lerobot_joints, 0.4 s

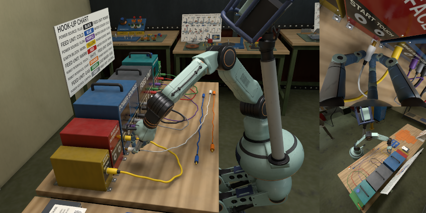R joints -50 24 80 -44 61 156, 493 373 80, 49 -14 -86, -1 -99 16, 9, tips 0 -26 145, 5 1 147, -5 2 146. Torso joints 82. Base. Camera 200 1225 719, 19 -87 -46, -98 -18 -5
{"j1.pos": -49.8, "j2.pos": 24.4, "j3.pos": 79.6, "j4.pos": -43.7, "j5.pos": 60.6, "j6.pos": 155.9, "grip.pos": 6, "thumb_x.pos": 0.0, "thumb_y.pos": -26.4, "thumb_z.pos": 145.4, "index_x.pos": 4.6, "index_y.pos": 1.4, "index_z.pos": 146.6, "middle_x.pos": -5.5, "middle_y.pos": 2.1, "middle_z.pos": 146.5, "t1.pos": 81.8, "forward.pos": 0.0, "left.pos": 0.0, "turn_left.pos": 0.0}

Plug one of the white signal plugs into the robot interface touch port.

{"j1.pos": -49.6, "j2.pos": 24.6, "j3.pos": 79.8, "j4.pos": -44.1, "j5.pos": 59.9, "j6.pos": 156.0, "grip.pos": 15, "thumb_x.pos": 0.0, "thumb_y.pos": -7.4, "thumb_z.pos": 137.3, "index_x.pos": -21.5, "index_y.pos": -12.6, "index_z.pos": 125.5, "middle_x.pos": 20.5, "middle_y.pos": -11.9, "middle_z.pos": 125.5, "t1.pos": 81.8, "forward.pos": 0.0, "left.pos": 0.0, "turn_left.pos": 0.0}
